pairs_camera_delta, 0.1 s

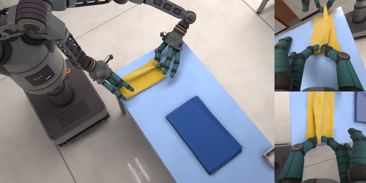R -120 -54 1709, 60 39 69, 47 53 -71, 0, tips 0 -14 232, 37 124 232, 0 14 236, -37 124 232. L 139 -182 1751, -52 81 26, -47 -53 70, 0, tips 0 15 232, 37 -125 232, 0 -13 236, -37 -124 232. Camera 2396, -5 -37 -93

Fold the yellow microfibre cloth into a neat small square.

R: position x=+0 y=+0 z=+1 thumb thumb_x=+0 thumb_y=+18 thumb_z=-8 middle middle_x=+0 middle_y=-29 middle_z=-14 ring ring_x=+0 ring_y=+0 ring_z=+0 | L: position x=+0 y=+0 z=+2 rotation rx=+0.3 ry=-0.5 rz=+0.2 thumb thumb_x=+0 thumb_y=-17 thumb_z=-8 middle middle_x=+0 middle_y=+28 middle_z=-13
